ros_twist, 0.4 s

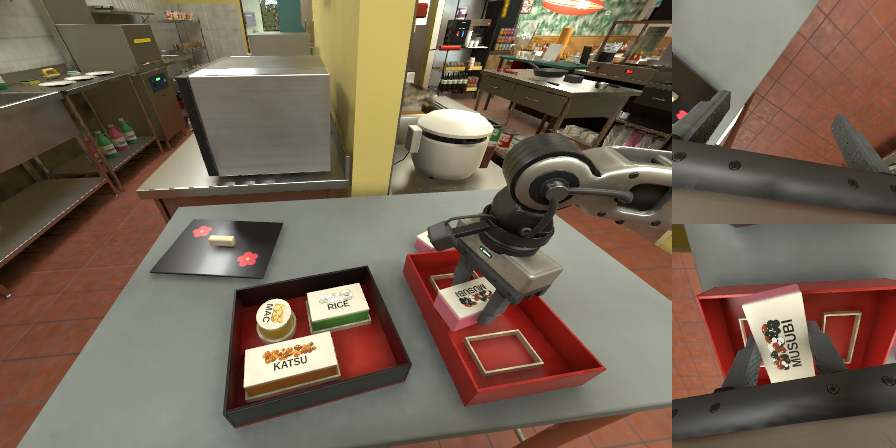R 330 -234 108, 0 0 -100, 98 22 0, 48. L 361 418 250, 0 0 -100, -43 90 0, 110. Base. Camera 126 -9 430, 78 -8 -62, -10 -99 0

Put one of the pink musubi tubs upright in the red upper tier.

right_twist: {linear: {x: 0.000, y: 0.000, z: 0.000}, angular: {x: 0.00, y: 0.00, z: 0.00}}
right_gripper: {position: 0.044}
left_twist: {linear: {x: 0.001, y: 0.002, z: 0.000}, angular: {x: 0.00, y: 0.00, z: 0.00}}
left_gripper: {position: 0.110}
cmd_vel: {linear: {x: 0.000, y: 0.000}, angular: {z: -0.384}}
